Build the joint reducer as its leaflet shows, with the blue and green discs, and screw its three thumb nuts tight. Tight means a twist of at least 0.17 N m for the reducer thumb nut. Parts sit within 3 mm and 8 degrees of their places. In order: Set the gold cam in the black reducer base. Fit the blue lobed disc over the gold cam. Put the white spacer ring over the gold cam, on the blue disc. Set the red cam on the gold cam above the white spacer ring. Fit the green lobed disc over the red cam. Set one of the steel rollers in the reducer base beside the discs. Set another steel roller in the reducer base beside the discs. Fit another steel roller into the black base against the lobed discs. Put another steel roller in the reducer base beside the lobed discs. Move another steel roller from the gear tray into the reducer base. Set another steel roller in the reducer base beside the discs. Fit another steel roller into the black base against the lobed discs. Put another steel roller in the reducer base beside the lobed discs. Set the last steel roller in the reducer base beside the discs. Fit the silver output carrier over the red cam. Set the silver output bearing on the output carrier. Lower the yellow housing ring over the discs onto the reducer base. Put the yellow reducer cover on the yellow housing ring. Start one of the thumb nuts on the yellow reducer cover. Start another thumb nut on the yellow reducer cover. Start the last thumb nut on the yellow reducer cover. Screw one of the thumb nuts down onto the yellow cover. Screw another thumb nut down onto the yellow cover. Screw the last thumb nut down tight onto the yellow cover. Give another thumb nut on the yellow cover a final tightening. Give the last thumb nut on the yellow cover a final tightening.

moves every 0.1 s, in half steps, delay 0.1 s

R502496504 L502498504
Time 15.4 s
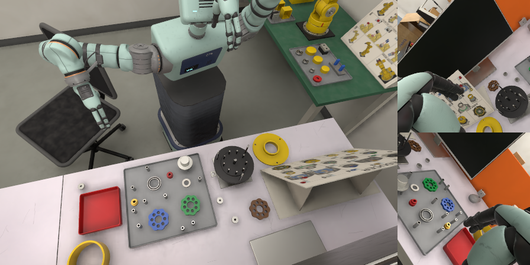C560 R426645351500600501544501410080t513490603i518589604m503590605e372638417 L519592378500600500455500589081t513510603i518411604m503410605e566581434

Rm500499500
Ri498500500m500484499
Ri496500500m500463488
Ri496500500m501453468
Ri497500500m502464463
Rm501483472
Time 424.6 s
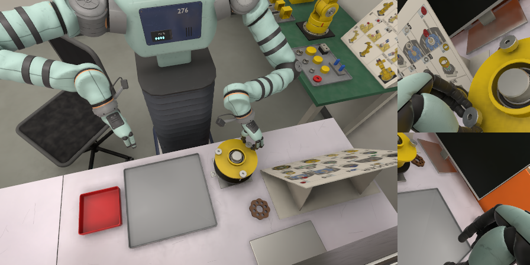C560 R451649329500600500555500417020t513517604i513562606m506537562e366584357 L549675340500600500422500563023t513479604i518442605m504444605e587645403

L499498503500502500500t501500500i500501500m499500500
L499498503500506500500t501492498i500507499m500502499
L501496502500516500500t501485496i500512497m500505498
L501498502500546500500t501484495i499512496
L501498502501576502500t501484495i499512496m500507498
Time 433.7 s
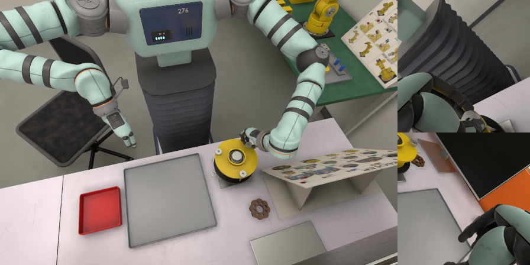C560 R451649330500600500555500417020t513517604i513562606m506537562e366584357 L550675340500600500557500418015t519475604i517447605m503446605e591617383

Lt499502500i499498500m500497500
Lt498506500i499494500m500494500
Lt495509500i500493500m500494500
L502492504t495507500
L507476506500494500500t496503500i501497500
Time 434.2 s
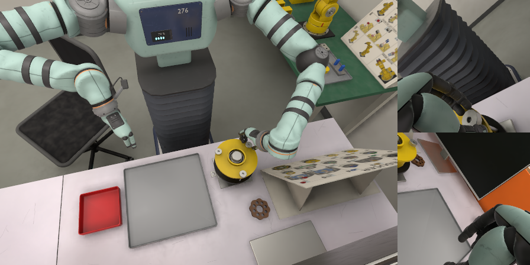C560 R451649329500600500555500417020t513517604i513562606m506537562e366584357 L549675340500600500557500418030t516482605i517440605m503439605e591617383

L515458509500486500500
L523454514500478500500
L533458516500470500500t499500500e536466535
L536460519500466500500
L538460519500464500500
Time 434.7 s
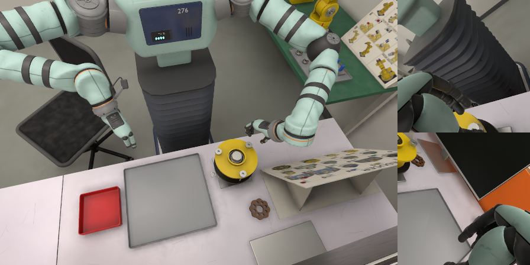C560 R451649329500600500555500417020t513517604i513562606m506537562e366584357 L556665343500600499572500431033t513484605i518438605m503438605e598610389

L538460519501464502500
L536460519501464502500
L536460519502466499500
L536460519502466499500
L536460519501466502500
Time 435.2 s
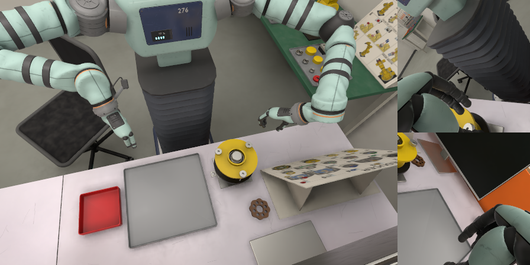C560 R451649330500600500555500417020t513517604i513562606m506537562e366584357 L566654348500600500591500459033t513484605i518438605m503438605e607602402

L534462518501466502500
L528476514500472500500
L520492511500482500500
L511500506500490500500
L503498503
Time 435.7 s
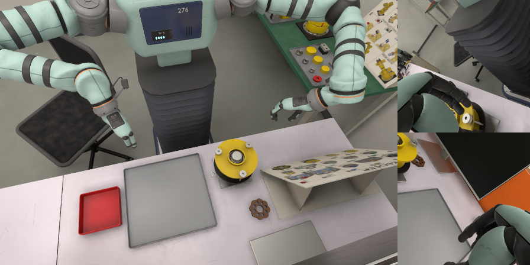C560 R451649330500600500555500417020t513517604i513562606m506537562e366584357 L574649351500600500598500483033t513484605i518438605m503438605e612595414

hold
hold
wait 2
L496498502
hold
hold
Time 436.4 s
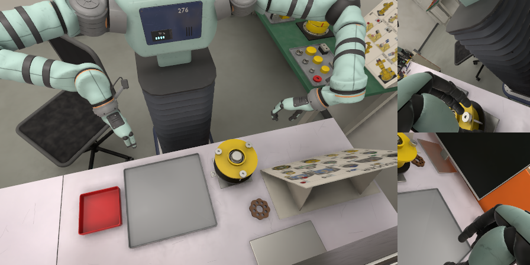C560 R451649330500600500555500417020t513517604i513562606m506537562e366584357 L574649351500600500599500483033t513484605i518438605m503438605e612595415

hold
hold
hold
hold
hold
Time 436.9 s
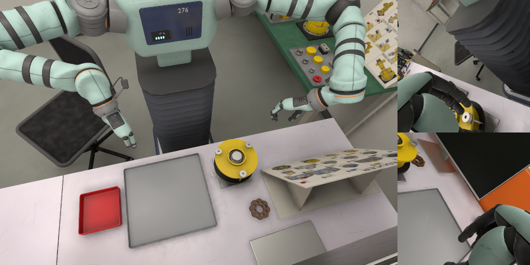C560 R451649330500600500555500417020t513517604i513562606m506537562e366584357 L574649351500600500599500483033t513484605i518438605m503438605e612595415

hold
hold
hold
hold
hold
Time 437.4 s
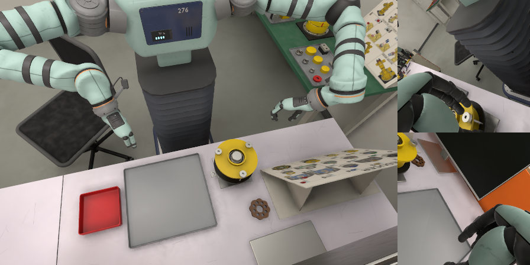C560 R451649330500600500555500417020t513517604i513562606m506537562e366584357 L574649351500600500599500483033t513484605i518438605m503438605e612595415

done
